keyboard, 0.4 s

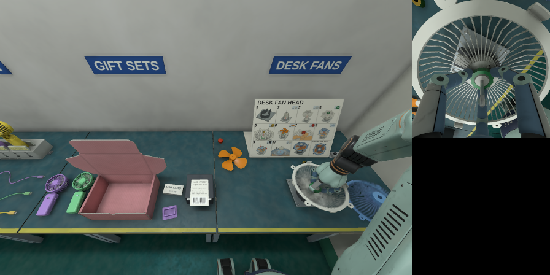R 465 615 277, 0 100 0, -8 0 -100, 38, tips 0 -26 147, 25 13 146, -22 16 146. Base. Camera 708, 0 74 67, 100 0 0

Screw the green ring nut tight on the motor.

> e8 x15 thumb 0 2 -2 index -6 0 -3 middle 3 -5 -3
